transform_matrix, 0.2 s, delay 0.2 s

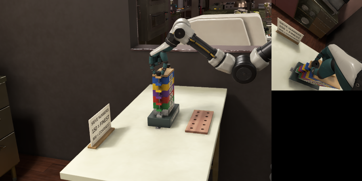R 594 -354 1027, 0 1 -100, 96 -27 0, 13, tips 16 27 124, 15 65 125, 7 45 63, -10 43 56, -22 42 51. Base. Camera 515 997 1375, 13 -94 -31, -99 -12 -5
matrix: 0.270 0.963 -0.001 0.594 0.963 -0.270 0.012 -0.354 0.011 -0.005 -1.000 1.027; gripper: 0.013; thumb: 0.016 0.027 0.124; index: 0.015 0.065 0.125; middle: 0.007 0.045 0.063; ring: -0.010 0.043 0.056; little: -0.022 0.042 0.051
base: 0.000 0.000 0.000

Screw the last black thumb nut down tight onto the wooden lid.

matrix: 0.457 0.890 -0.004 0.593 0.890 -0.457 -0.004 -0.356 -0.006 -0.001 -1.000 1.028; gripper: 0.000; thumb: 0.016 0.038 0.121; index: 0.017 0.053 0.121; middle: 0.007 0.045 0.062; ring: -0.010 0.043 0.057; little: -0.021 0.042 0.051
